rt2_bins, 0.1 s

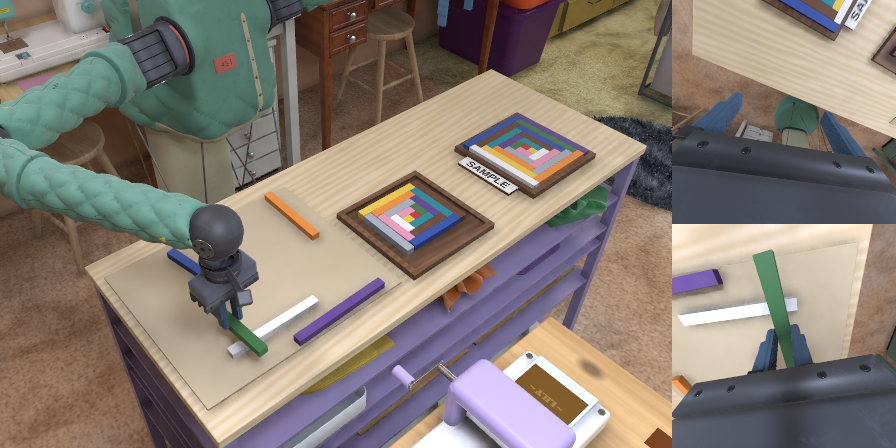R 760 -608 77, 0 1 -100, -9 -100 -1, 19. L 630 301 291, 0 0 -100, 0 -100 0, 110. Camera 1383 -1064 983, -47 57 -67, 77 64 0

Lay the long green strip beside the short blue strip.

0 134 148 129 128 128 143 215 128 128 128 128 128 128 0
